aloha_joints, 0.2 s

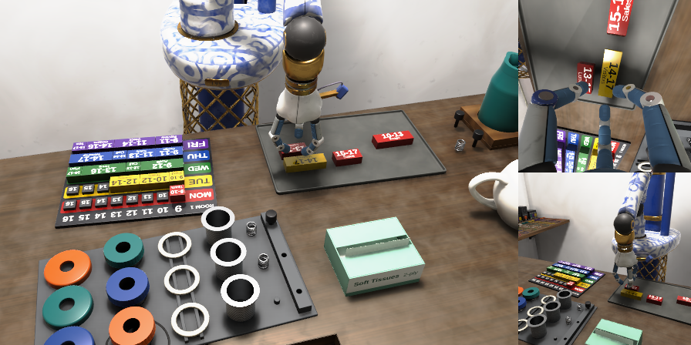R joints -46 42 -24 100 26 48 16, 459 228 69, -9 1 -100, 99 -14 -9, 37, tips 0 -35 147, 19 11 147, -19 11 146. Torso joints 495. Base. Camera 1272 171 706, -75 -2 -66, -4 100 1
[-0.804, 0.731, -0.421, 1.754, 0.450, 0.834, 0.284, 0.26, 0.000, -0.035, 0.147, 0.019, 0.011, 0.147, -0.019, 0.011, 0.146, 0.495, 0.000, 0.000, 0.000]

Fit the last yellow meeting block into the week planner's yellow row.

[-0.804, 0.788, -0.365, 1.664, 0.392, 0.852, 0.129, 0.26, 0.000, -0.035, 0.147, 0.019, 0.012, 0.147, -0.019, 0.011, 0.146, 0.495, 0.000, 0.000, 0.000]
